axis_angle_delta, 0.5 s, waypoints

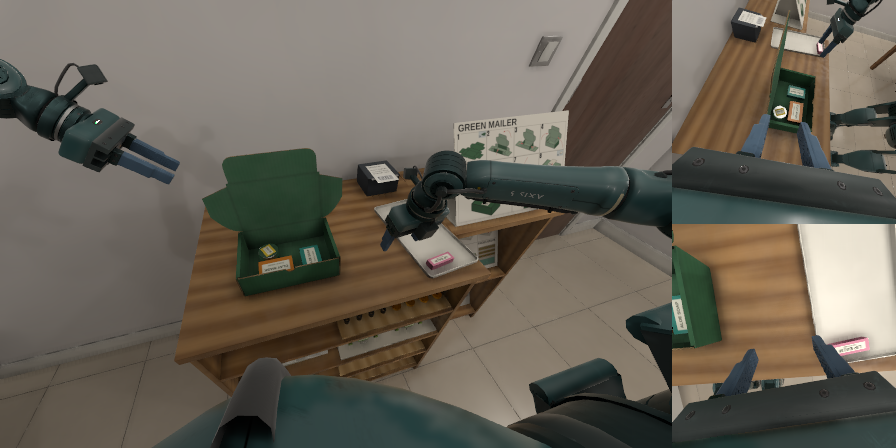R 442 -268 101, 26 4 -96, 13 -99 -1, 76. L 571 178 279, 1 -72 -70, -100 -1 0, 39. Base. Head -15 42. Camera 110 -22 499, 72 -19 -67, -26 -97 0

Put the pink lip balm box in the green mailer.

right position: -4.2 -12.0 -1.7; rotation: -0.06 0.09 0.99 2.4; gripper: 8.0
left position: 0.0 0.0 0.0; gripper: 3.8
base: 0.0 0.0 0.0
